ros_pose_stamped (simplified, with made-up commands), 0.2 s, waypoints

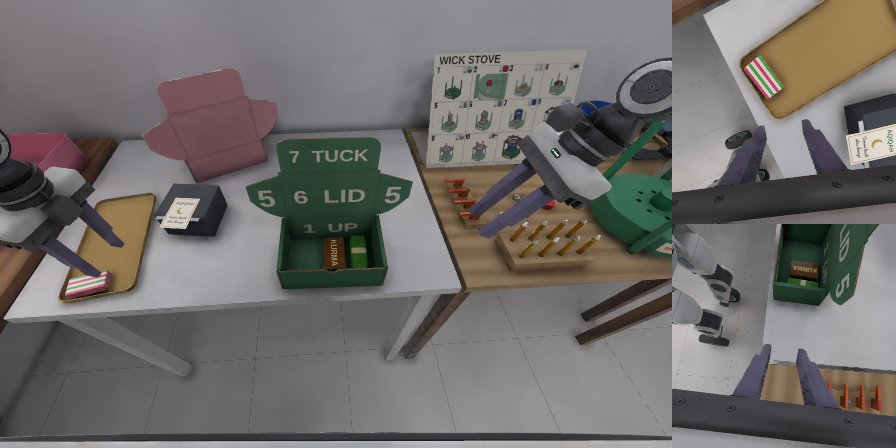R 469 -269 173, -1 42 -91, 100 2 0, 40. L 433 446 108, 0 0 -100, 98 -19 0, 56. Base. Head 0 52. Camera 146 0 568, 62 0 -78, 0 -100 0
right_pose: {position: {x: 0.4688, y: -0.2687, z: 0.1726}, orientation: {x: -0.682, y: -0.698, z: -0.152, w: 0.155}}
right_gripper: {position: 0.0399}
left_pose: {position: {x: 0.4328, y: 0.4461, z: 0.1085}, orientation: {x: 0.770, y: 0.638, z: 0.000, w: 0.001}}
left_gripper: {position: 0.0558}
base: {forward: 0.0000, left: 0.0000, turn_left: 0.000}
head: {pan: -0.002, tilt: 0.900}

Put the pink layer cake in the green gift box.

right_pose: {position: {x: 0.4688, y: -0.2688, z: 0.1724}, orientation: {x: -0.682, y: -0.698, z: -0.151, w: 0.154}}
left_pose: {position: {x: 0.4249, y: 0.5041, z: 0.1025}, orientation: {x: 0.651, y: 0.759, z: 0.000, w: 0.001}}
